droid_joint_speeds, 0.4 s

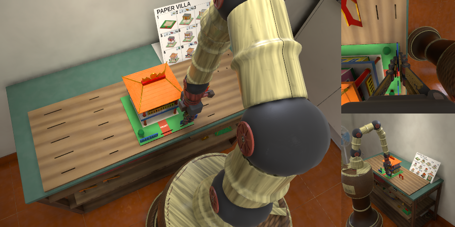R joints 41 13 49 108 -2 10 -104, 320 -250 87, -1 -1 -100, -91 41 0, 3. Torso joints 328. Base. Camera 120 173 984, 27 -39 -88, -76 -65 6

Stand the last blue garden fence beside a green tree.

[-0.06, 0.12, 0.06, -0.10, 0.01, -0.09, 0.05, 1.00, 0.000, 0.000, 0.000, 0.000]
